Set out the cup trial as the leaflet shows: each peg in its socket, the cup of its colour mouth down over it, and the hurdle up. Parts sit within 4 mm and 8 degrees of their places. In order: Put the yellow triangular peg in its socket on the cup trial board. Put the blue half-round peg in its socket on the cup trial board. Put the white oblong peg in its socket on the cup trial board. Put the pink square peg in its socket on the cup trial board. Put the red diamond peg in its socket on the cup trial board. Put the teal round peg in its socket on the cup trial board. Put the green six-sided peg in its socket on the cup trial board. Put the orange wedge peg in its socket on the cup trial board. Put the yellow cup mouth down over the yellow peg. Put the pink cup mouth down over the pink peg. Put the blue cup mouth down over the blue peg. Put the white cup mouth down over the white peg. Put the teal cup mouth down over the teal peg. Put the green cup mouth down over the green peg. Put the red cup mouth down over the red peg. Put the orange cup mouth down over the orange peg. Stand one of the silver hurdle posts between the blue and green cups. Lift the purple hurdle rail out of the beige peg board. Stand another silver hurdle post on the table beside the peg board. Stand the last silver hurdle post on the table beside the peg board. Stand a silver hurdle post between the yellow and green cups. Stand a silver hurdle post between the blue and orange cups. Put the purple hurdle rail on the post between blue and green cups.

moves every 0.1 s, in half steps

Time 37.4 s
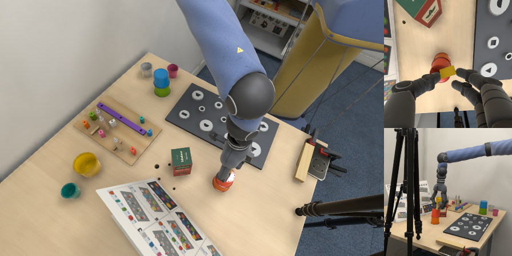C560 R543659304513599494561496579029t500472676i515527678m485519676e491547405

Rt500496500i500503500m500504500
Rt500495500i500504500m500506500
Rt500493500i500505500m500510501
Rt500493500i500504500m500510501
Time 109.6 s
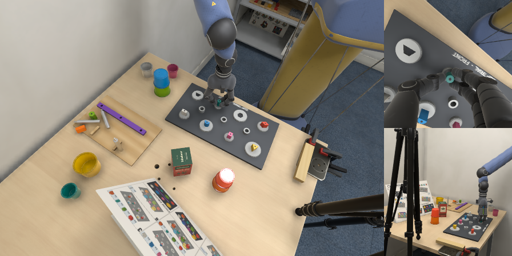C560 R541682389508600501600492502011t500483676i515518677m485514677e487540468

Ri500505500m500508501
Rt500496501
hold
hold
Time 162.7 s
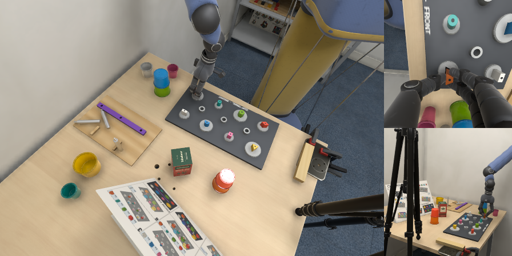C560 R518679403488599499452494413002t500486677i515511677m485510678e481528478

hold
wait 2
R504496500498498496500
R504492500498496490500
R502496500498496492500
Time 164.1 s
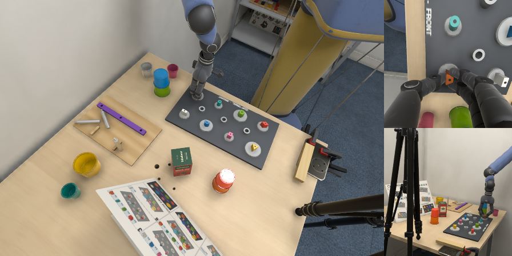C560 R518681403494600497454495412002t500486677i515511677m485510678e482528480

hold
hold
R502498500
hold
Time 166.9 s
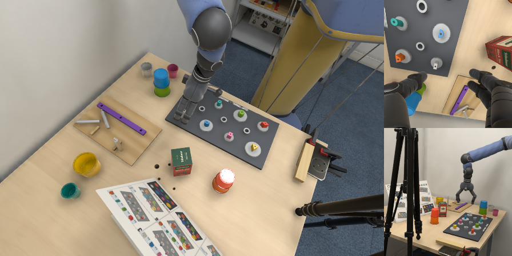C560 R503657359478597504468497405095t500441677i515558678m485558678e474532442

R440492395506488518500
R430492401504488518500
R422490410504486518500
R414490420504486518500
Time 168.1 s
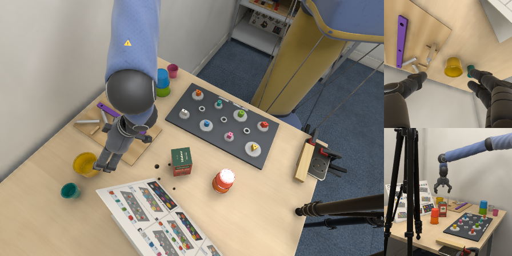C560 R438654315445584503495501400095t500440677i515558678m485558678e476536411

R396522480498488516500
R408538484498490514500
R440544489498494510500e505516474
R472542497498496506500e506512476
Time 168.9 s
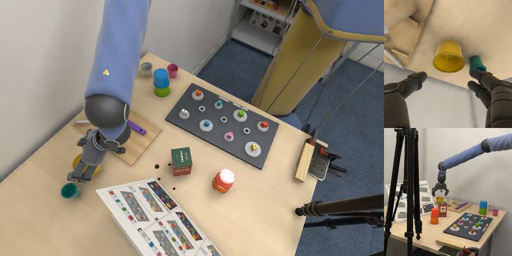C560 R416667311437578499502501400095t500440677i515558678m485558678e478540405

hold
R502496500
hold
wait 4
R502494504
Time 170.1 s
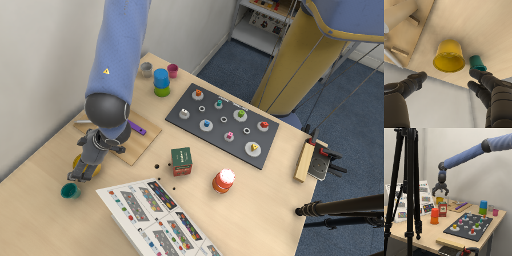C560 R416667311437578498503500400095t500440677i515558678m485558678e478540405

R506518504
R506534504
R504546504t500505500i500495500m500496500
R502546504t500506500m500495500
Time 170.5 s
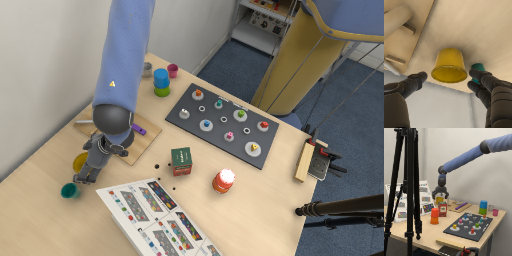C560 R417677311437578499502501400091t500443677i515556678m485557678e479543402

R502538502i500495500m500495500
R502526502t500504500i500495500m500495500
R502514504t500504500i500495500m500495500
R504504502t500504500i500495500m500495500
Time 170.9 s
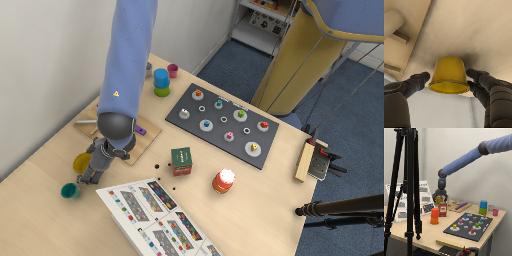C560 R417683312437578499503501400080t500448677i515550678m485551678e480545399

Rt500505500i500495500m500495500
Rt500505500i500495500m500495500
R502496502t500505500i500495500m500495500
Rt500505500i500495500m500495500
Rt500501500i500499500m500499500
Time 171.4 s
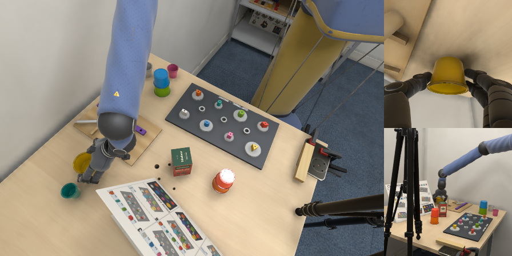C560 R417683311437578499503500400069t500454677i515545678m485545678e480546399

Rt500504500i500498500m500498500
Rt500507499i500495499m500495499
Rt500510498i500493499m500493499
hold
R502494502i500492499m500492499
R502482502t500509499
R504466502
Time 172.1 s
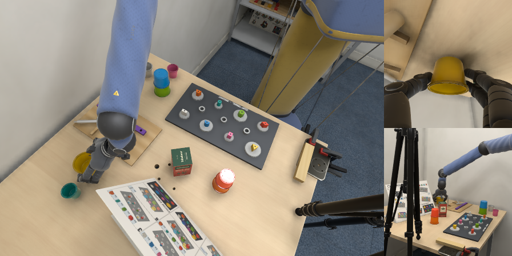C560 R417681311437578498503500400067t500455676i515544678m485545678e479545400

R506438502
R510408504500500498500
R524392504500498492500
R540386505500494488500e489464548
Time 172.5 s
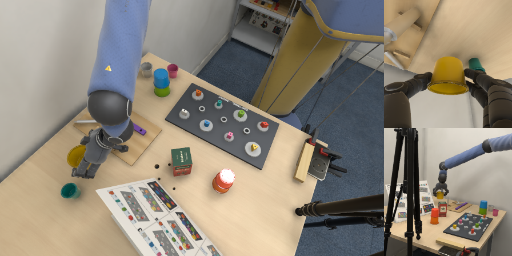C560 R420664312439579497504500400067t500455676i515544678m485545678e477539409

R562394507502492484500
R584410508504490480500
R600436508505486474500
R612456508505484470500
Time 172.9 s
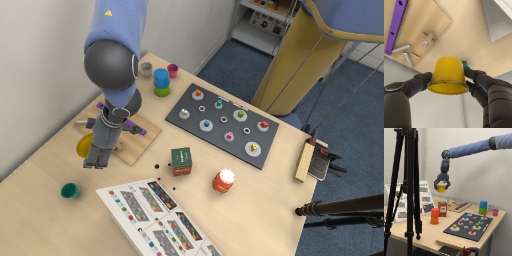C560 R437645313452587493513499401067t500455676i515544678m485545678e475533421

R616476508505484468500
R622490508507484466500
R622494504509484468500
R624494500509482466500
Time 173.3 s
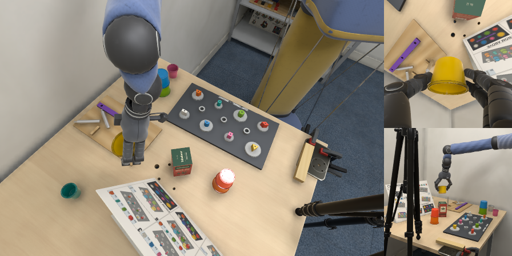C560 R464642314474596492526499403067t500455676i515544678m485545678e475532424

R624496496511482466500
R622496492511482466500e503498458
R624496486513482466500e505498446
R622496482515482468500e511500438
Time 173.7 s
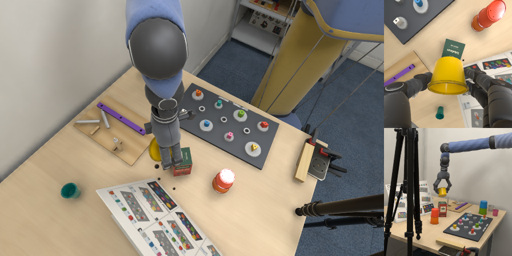C560 R491642312498600498539499408067t500455676i515544678m485545678e475532416

R620496476515482468500e513504424
R621496472515482468500e516504416
R619496468517482468500
R617496462517482470500
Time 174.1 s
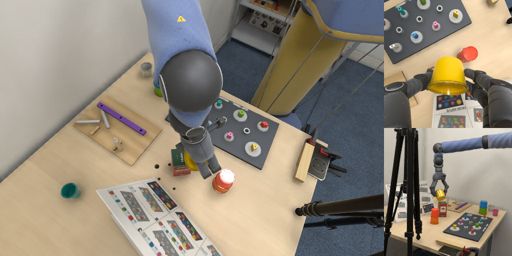C560 R518642306520597511551499414067t500455676i515544678m485545678e479533399

R619498458517482470500e536498383
R617500456519482472500e547476369
R611498452519484474500e561464365
R607502452520484476500e567484365
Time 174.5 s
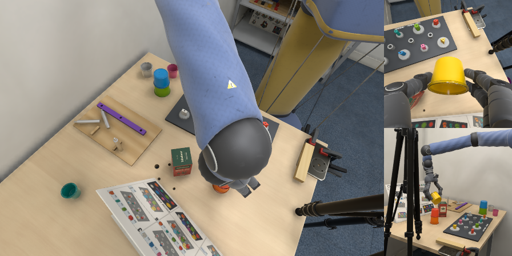C560 R543642296537588529562499422067t500455676i515544678m485545678e489528372

R601520454518484478500e573514371
R597540456518486478500e584536372
R583562462516488482500e592532378
R569582469514490486500e598538386
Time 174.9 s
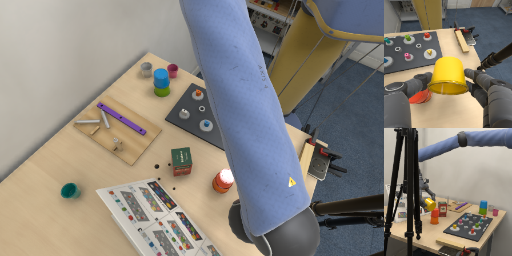C560 R564651287546576545571499429067t500455676i515544678m485545678e507532344

R552594477510492490500e592546406
R536602487504496494500e575550431
R518586496500498498500
R508564502
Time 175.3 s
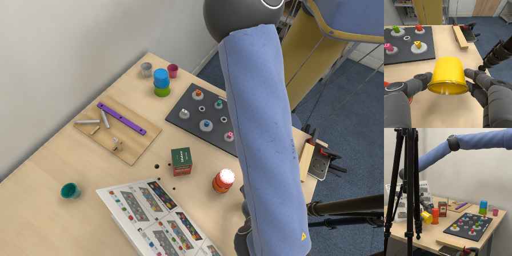C560 R573672282548570552574499433067t500455676i515544678m485545678e524542328

R502544504
R502526502
R500512502
hold
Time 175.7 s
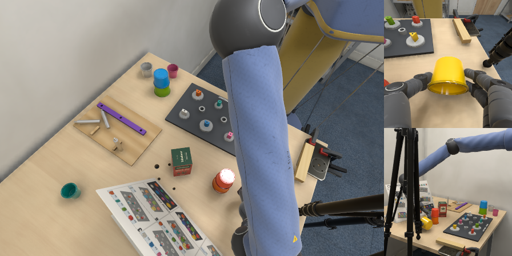C560 R573680283548571552574499433067t500455676i515544678m485545678e526547327

R502496502
hold
hold
R502498502
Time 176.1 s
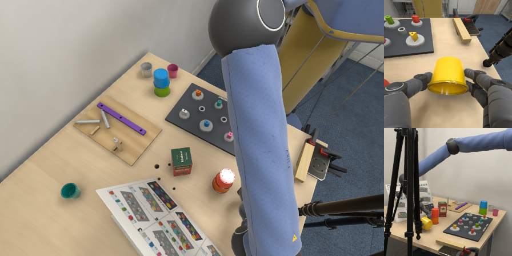C560 R573680282548571551574498433067t500455676i515544678m485545678e525547328

R502500502502500498500
R502504502506500496500
R502506502506500496500
R502508502
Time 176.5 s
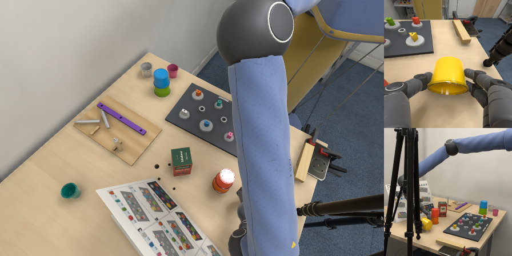C560 R573681282550568553574499432067t500455676i515544678m485545678e529549325

R502508502
R502508504
R502506504
R502496502
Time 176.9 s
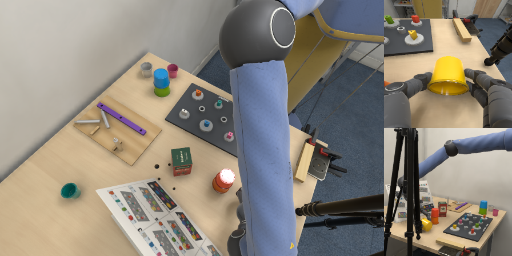C560 R573683282550568553574499433067t500455676i515544678m485544678e530551324

hold
hold
hold
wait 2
R502494504t500507499i500494499m500494499
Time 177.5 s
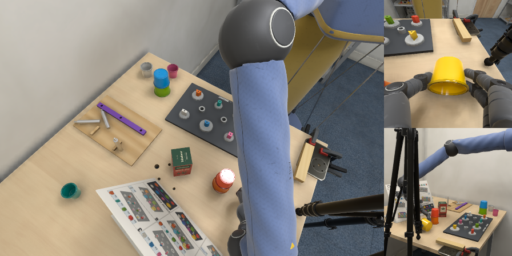C560 R573683282550568553574499433067t500455676i515544678m485544678e530551325

Rt500503500i500498500m500498500
R502494502t500499500i500501500m500501500
Rt500498500i500502500m500502500
Rt500497500i500503500m500503500
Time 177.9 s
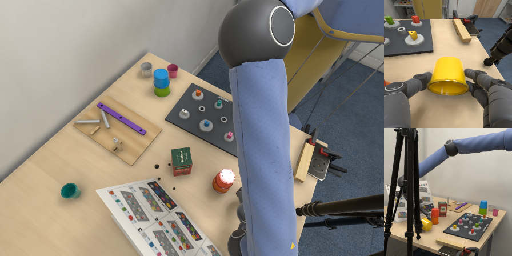C560 R573682282550568553574499433070t500453676i515546678m485546678e530550325

Rt500496500i500504500m500504500
Rt500494500i500506500m500506500
hold
Rm500503500
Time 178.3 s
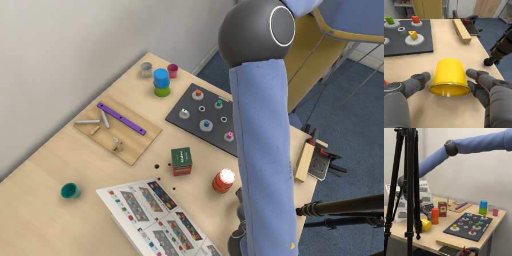C560 R573682282550568553574499433081t500448676i515551678m485551678e530550325

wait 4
R502498504
hold
hold
hold
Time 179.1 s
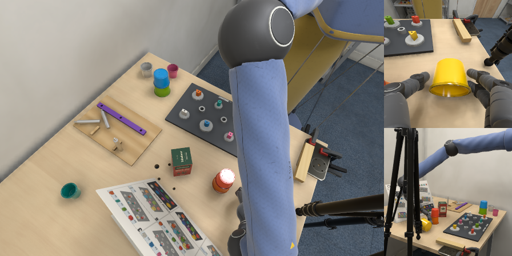C560 R573682282550568553574499433083t500447676i515552678m485552678e530550325

R502496506490500508500t500496500i500503500m500503500
R504494508482500516500
R504492510472500525500t500497500m500503500
R508492508467500531500
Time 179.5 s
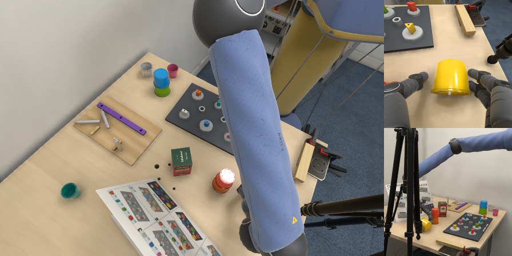C560 R573682283539582542574499433089t500443676i515554678m485555678e519546333

R510490508463500533500
R510490506461500533500
R510494508463502533500e467474535
R510496508463502535500
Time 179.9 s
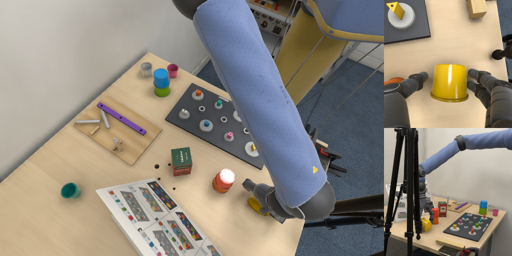C560 R574682284515598516574499433089t500443676i515555678m485555678e508540344

R510494508463500535500
R508496510463500535500
R506498510463500533500
R508500510463500535500
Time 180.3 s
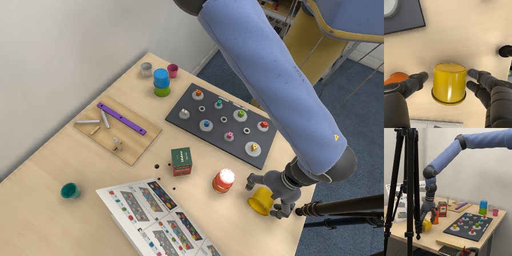C560 R575681284490599487574499433089t500443676i515555678m485555678e507538345

R508500510463500537500e533510461
R508502510463500537500e549516447
R508502508463500537500
R506504510465500535500
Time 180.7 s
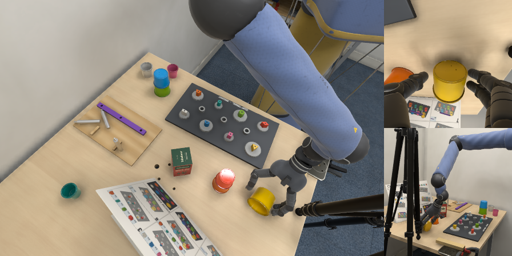C560 R576681285466586461574499433089t500443676i515555678m485555678e517541335

R506504508471500531500
R506502506478500524500
R504500504488500514500
hold
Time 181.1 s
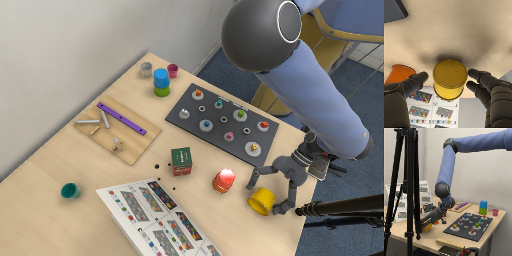C560 R576682286456575450574499433089t500443676i515555678m485555678e530548324

R500500502
hold
hold
hold
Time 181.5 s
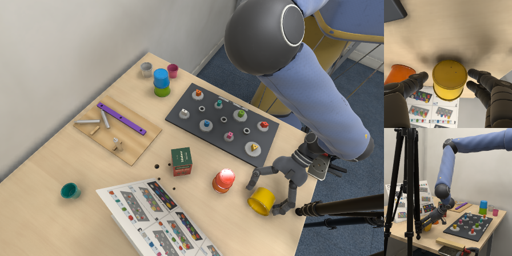C560 R577682285455575450574500433089t500443676i515555678m485555678e532549323

hold
R502496500498498502500t500501500m500499500
R504496498498496502500t500505500i500495500m500495500
hold
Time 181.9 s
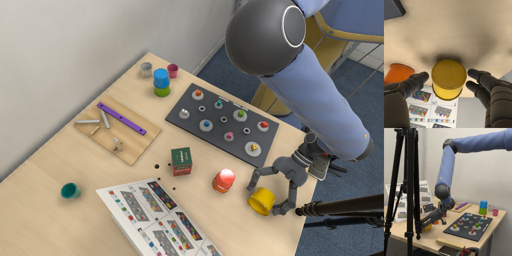C560 R577682285456574449575500434085t500446676i515553678m485553678e532549323

R502496500t500505500i500495500m500495500
Rt500505500i500495500m500495500
Rt500505500i500495500m500495500
Rt500505500i500495500m500495500
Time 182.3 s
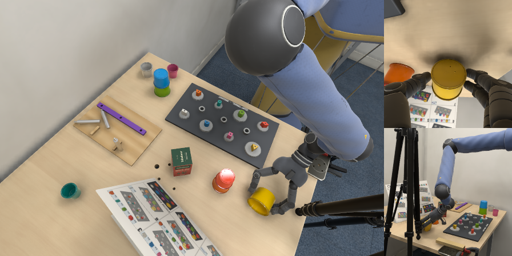C560 R577682285456574449575500434073t500452676i515547678m485547678e532549323

Rt500505500i500495500m500495500
Rt500505500i500495500m500495500
Rt500501500i500499500m500499500
Rt500504500i500497500m500497500
Rt500508499i500495500m500495500
Rt500510498i500494499m500494499
Rt500510498i500493499m500492499
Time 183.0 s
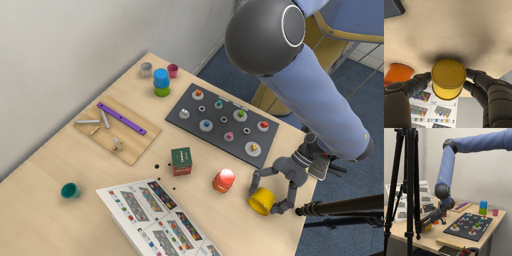C560 R577682285456574449575500434068t500455676i515545678m485545678e532549323

Ri500492499
Rt500509499
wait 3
R502486502
R502470506502500498500e482474508
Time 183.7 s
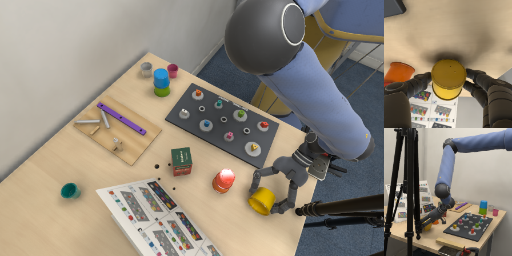C560 R577680285456574449575500434067t500455676i515544678m485545678e532548323

R502446516512502490500
R501430530522504480500
R497442542527506471500
R495462546533508463500
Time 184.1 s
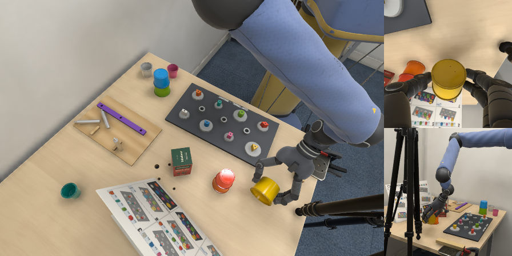C560 R576669292468588464573499431067t500455676i515544678m485544678e516536334

R497476546535508461500
R497480546535508459500e412478604
R497482546533508457500e422486606
R497482546533508457500e434494597
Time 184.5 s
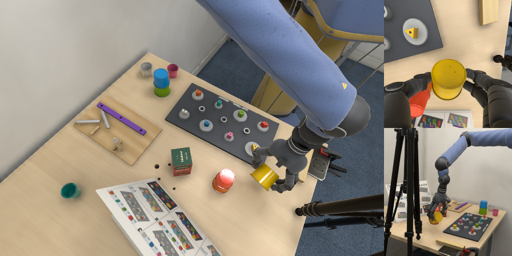C560 R575665303494599489568496426067t500455676i515544678m485544678e498531356

R495484550533508457500
R495486550533510455500
R493486548531510455500
R493488548529510455500
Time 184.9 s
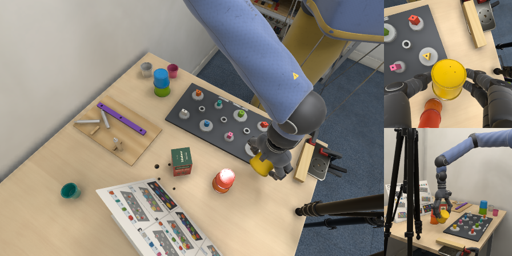C560 R575663314526596512561493421067t500455676i515544678m485544678e488532374

R493488550529512455500
R495488550529512455500
R493490552529512455500
R493496548527512455500e489516532
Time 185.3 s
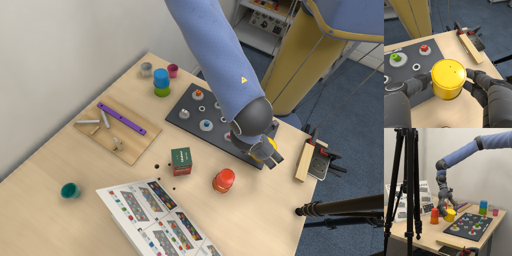C560 R574660325556578527551493414067t500455676i515544678m485544678e483536386

R493516550527512455500
R495538546525510457500
R497556530515506472500
R498562514506504488500
